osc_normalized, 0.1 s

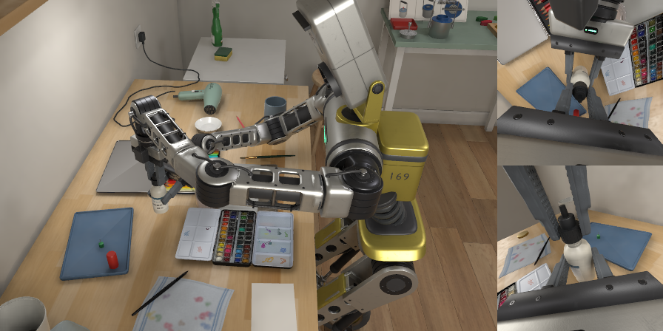R 548 47 101, 47 83 -31, 87 -49 -1, 41. L 548 46 164, 0 1 -100, -83 56 1, 27. Base. Camera 202 998 944, 8 -80 -60, -99 -10 0

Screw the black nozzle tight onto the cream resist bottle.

[0.000, 0.000, 0.000, 0.000, 0.000, 0.000, 0.46, -0.001, 0.000, 0.000, -0.003, -0.008, -0.332, 0.62, 0.000, 0.000, 0.000]
